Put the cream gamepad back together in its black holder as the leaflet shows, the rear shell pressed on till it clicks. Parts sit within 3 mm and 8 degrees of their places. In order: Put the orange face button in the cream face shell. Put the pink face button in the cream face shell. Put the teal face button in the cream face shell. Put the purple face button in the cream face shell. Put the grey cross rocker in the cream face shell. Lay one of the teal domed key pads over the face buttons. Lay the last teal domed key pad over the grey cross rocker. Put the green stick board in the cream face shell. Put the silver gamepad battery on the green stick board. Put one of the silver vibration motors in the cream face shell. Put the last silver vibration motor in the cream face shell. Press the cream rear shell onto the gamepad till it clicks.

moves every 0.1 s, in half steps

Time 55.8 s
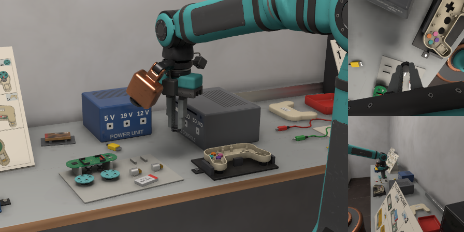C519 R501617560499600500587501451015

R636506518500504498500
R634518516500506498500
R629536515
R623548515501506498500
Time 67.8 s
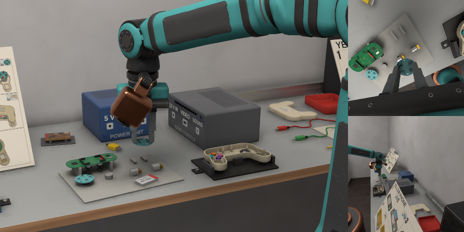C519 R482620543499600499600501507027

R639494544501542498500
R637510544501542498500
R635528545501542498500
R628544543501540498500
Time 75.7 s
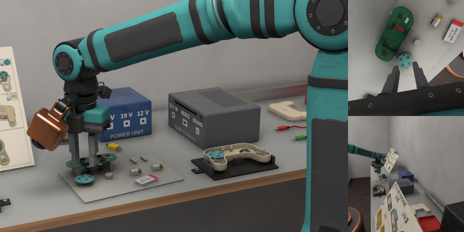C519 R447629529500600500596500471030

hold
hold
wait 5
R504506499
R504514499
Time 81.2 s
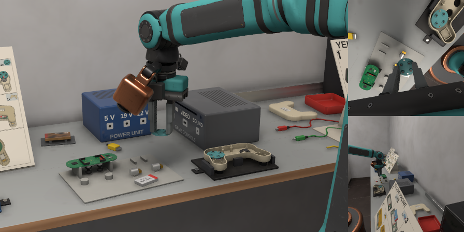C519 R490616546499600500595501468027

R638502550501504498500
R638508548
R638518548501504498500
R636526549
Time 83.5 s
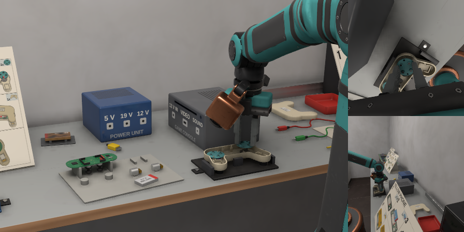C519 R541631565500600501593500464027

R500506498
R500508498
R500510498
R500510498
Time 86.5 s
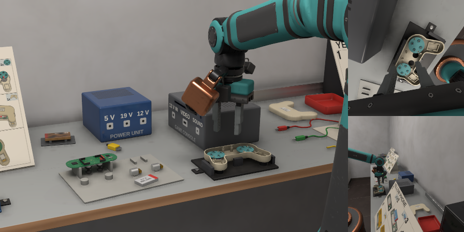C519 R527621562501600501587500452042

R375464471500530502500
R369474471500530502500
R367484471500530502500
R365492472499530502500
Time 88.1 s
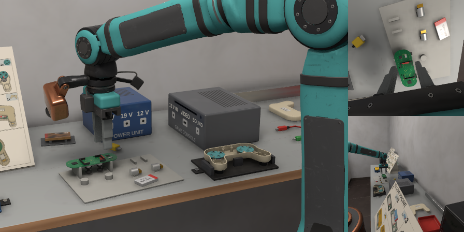C519 R456625548500600500547500412042

hold
R500498500500500500500
R501498498
hold
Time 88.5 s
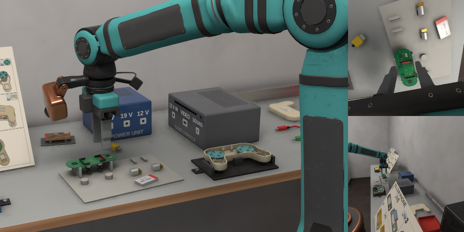C519 R455625548500600500547500412042

hold
hold
hold
R504496501
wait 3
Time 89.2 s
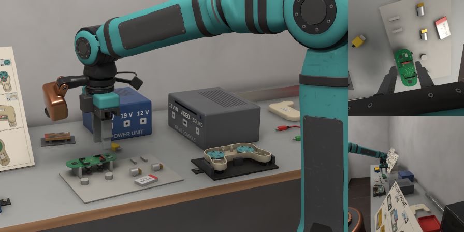C519 R455625549500600500547500412042

hold
R501506498
R502514500
R502524500
R502528500
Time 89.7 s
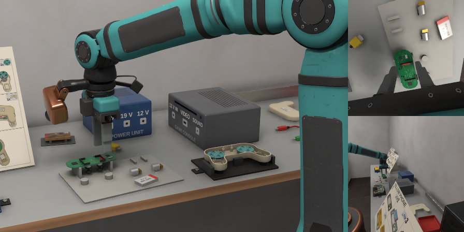C519 R455628549500600500547500412042

R502526500
R501522498
R501518498
R501514498
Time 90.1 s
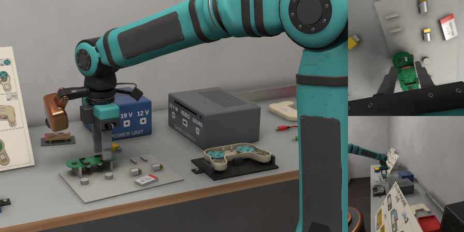C519 R455632548500600500547500412042

R502508500
R502504500
hold
R502500500
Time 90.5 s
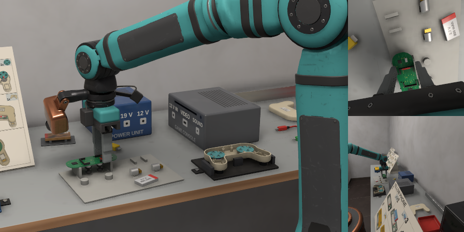C519 R455633548500600500547500412042

hold
R502498500500500500487
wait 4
R502496500
R502492500
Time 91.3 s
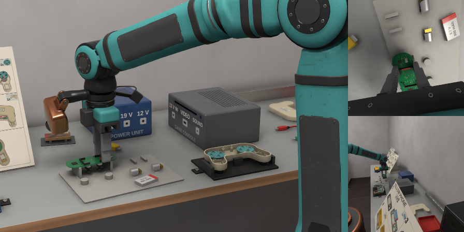C519 R455633549500600500547500412032

R502484500
R503474497
R503466497
R501460498
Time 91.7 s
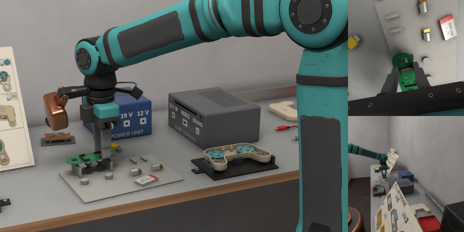C519 R455630548500600500547500412032

R502464500
R502470500
hold
hold
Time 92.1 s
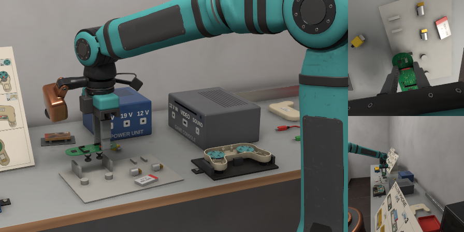C519 R455625549500600500547500412032

hold
hold
R519490502
R536484503
R564474507500502500500
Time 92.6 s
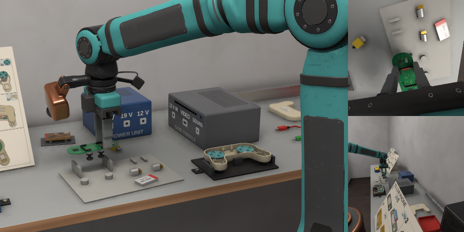C519 R457624549500600500547500412032

R583470510
R605466515500504500500
R617466516500504500500
R626470518500504500500
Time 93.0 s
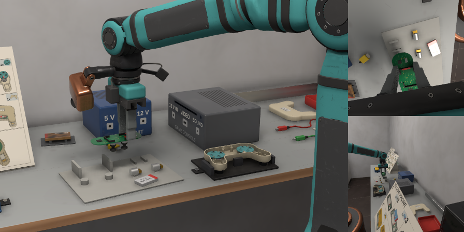C519 R472620551500600500546500411032

R628476518500504500500
R630484519501504498500
R630492519501504498500
R632496519501504498500
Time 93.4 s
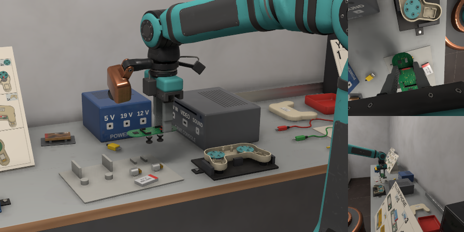C519 R490617554499600500544500410032

R632502519500506498500
R631504521
R629510524500506498500
R628516524
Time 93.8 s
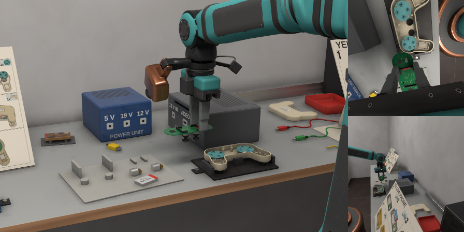C519 R514618558499600500541500409032

R626524525501504498500
R610530520
R591532517501504498500
R563526511
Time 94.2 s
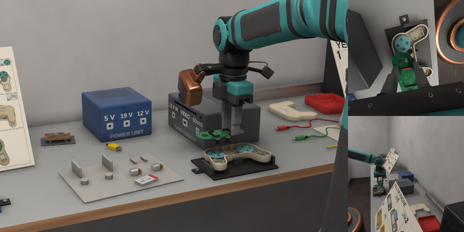C519 R533622561500600500539500408032

R541520508
R522510505
R511504501
hold
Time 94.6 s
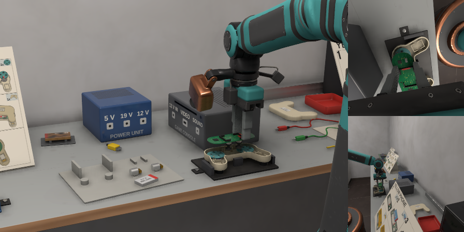C519 R538625563500600500539500408032

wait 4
R500498498
hold
hold
R500502498502500501500
R500508498
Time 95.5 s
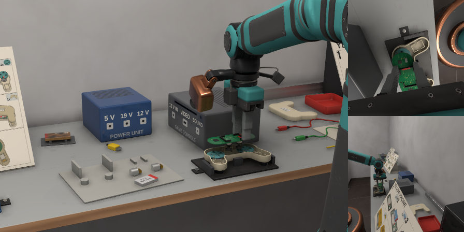C519 R538625563500600501539500408032

R500516498
R500520498502500501500
R500522500
R501522498
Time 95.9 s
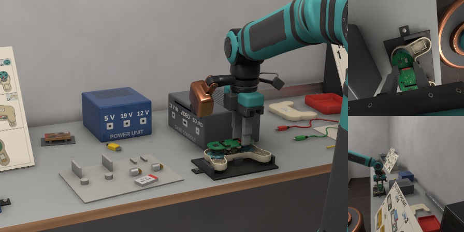C519 R538629563500600502539502408032

R501520498
R500518498
R500514498
R500510498
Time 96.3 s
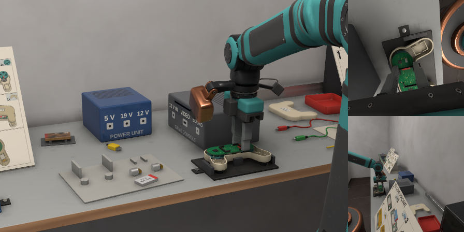C519 R538632563500600502539502408032

hold
R502502500
hold
hold
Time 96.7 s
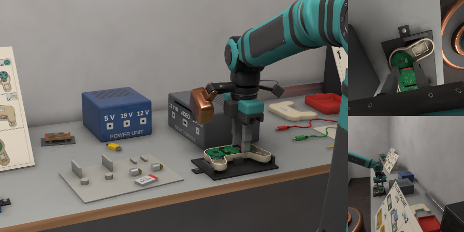C519 R538633563499600502538502408032

R500498498
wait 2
R500498498500500500510
R500498498500500500504
hold
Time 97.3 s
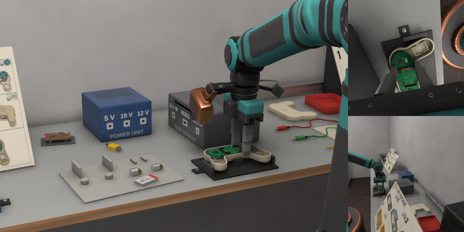C519 R538633563500600502539502408036

hold
R502496500
R502492500
R502484500
R500476498
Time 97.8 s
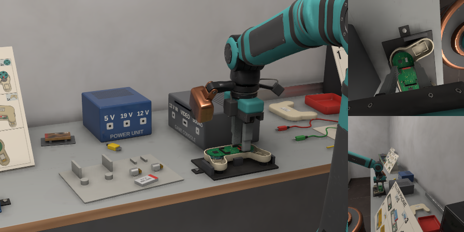C519 R538631563499600502539502408036

R500472498
R500474498
R501480498
hold
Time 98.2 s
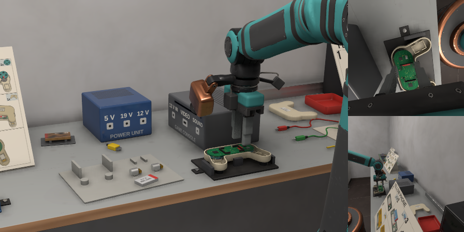C519 R538628563499600502539502408036

R501492498
hold
hold
hold
R487488491500498500500
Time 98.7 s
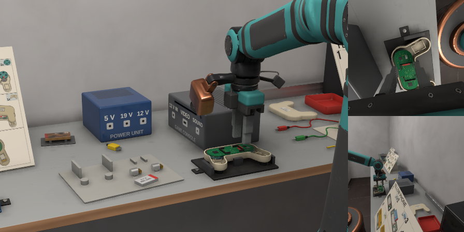C519 R538627563500600502539502408036

R471478482500494500500
R447464468500490500500
R427458456500486500500
R406458445500484500500
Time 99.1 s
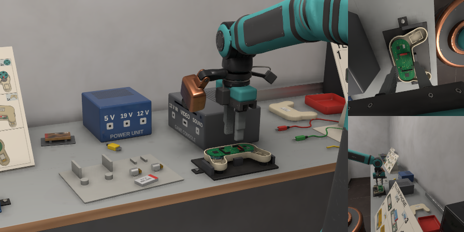C519 R531623559500600502543502410036

R392464436498482500500
R382476432498480500500
R377488429498480500500
R377502427498480500500
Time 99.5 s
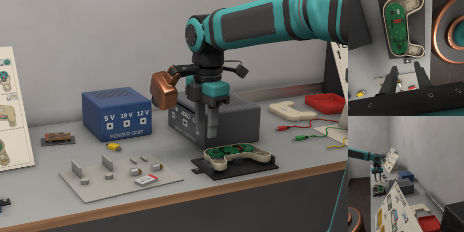C519 R515619550500600501551501414036

R377516429499480502500
R380532431499480502500
R385546436499480502500
R402552444498482500500
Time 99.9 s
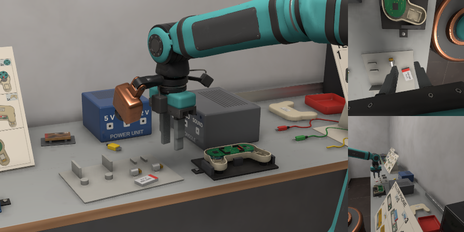C519 R496622539500600501560500420036

R421550456498484500500
R445540468
R464528480499494502500
R481516488
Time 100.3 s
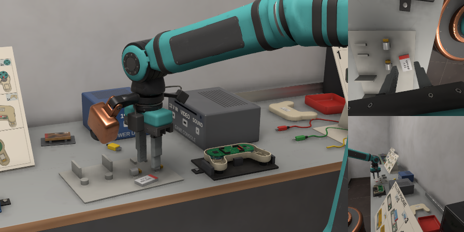C519 R482630532501600500567500425036

hold
R497502497
hold
hold
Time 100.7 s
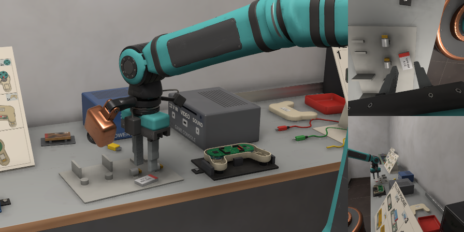C519 R481631531500600500567500426036

hold
hold
R502506500
R502514500
R502524500
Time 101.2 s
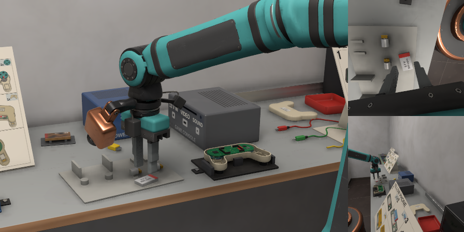C519 R481632531500600500567500426036

R504526499
R504526499
R502522500
R502516500
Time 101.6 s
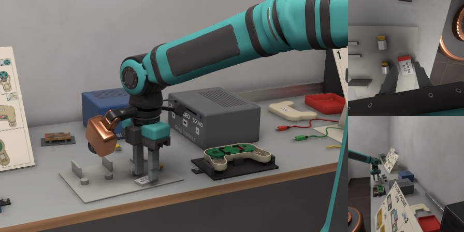C519 R481637531500600500567500426036

R502512500
R502508500
hold
R500502500
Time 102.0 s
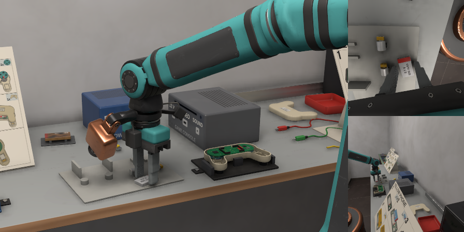C519 R481639531500600500567500426036

R501500498
R501500498
R501500498500500500487
hold
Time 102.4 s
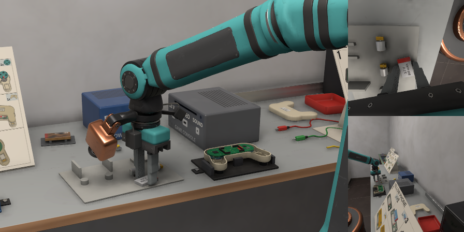C519 R481639531500600500567500426027

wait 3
R502496500
R502492500
R502486500
R501480498
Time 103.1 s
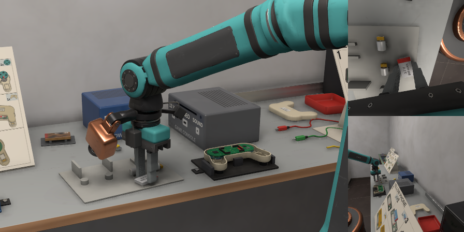C519 R481638531500600500567500426027

R501474498
R501470498
R500472500
R500478500
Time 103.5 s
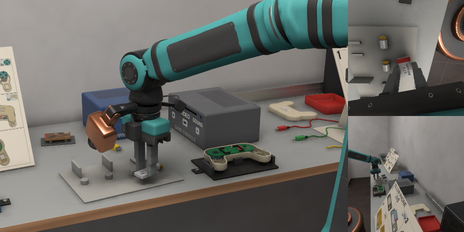C519 R481634531500600500567500426027

hold
hold
hold
hold
R514488505500502500500
